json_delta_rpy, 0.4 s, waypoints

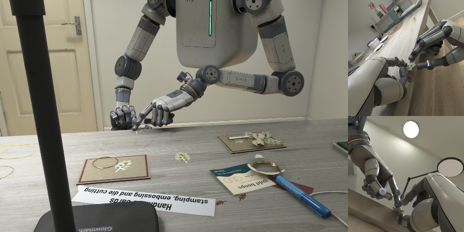R 366 -38 2, 51 86 0, 0 1 100, 6, tips 15 31 124, 16 61 126, 6 43 75, -10 41 66, -21 39 60. L 339 25 -14, 31 -14 -94, -88 33 -34, 0, tips 33 -78 95, 29 -110 121, 6 -41 64, -10 -38 59, -22 -37 55. Camera 904 551 296, -73 -60 -32, -63 78 -2

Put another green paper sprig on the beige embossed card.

{"right": {"position": {"x": 4.4, "y": 5.5, "z": -0.6}, "grip": 0.00, "thumb": {"thumb_x": 0.0, "thumb_y": 5.9, "thumb_z": 0.0}, "index": {"index_x": 1.2, "index_y": -10.0, "index_z": 0.1}, "middle": {"middle_x": -0.1, "middle_y": -0.2, "middle_z": -0.1}, "ring": {"ring_x": 0.0, "ring_y": -0.3, "ring_z": -0.4}, "little": {"little_x": 0.3, "little_y": 0.1, "little_z": 0.1}}, "left": {"position": {"x": -1.0, "y": 0.5, "z": -3.3}, "rotation": {"roll": 0.4, "pitch": 0.9, "yaw": 0.1}, "thumb": {"thumb_x": 0.0, "thumb_y": 0.1, "thumb_z": 0.0}, "index": {"index_x": -1.3, "index_y": 3.7, "index_z": 1.8}, "middle": {"middle_x": 0.0, "middle_y": 0.0, "middle_z": -0.1}, "ring": {"ring_x": 0.0, "ring_y": 0.0, "ring_z": -0.1}, "little": {"little_x": 0.3, "little_y": -0.3, "little_z": 0.5}}}
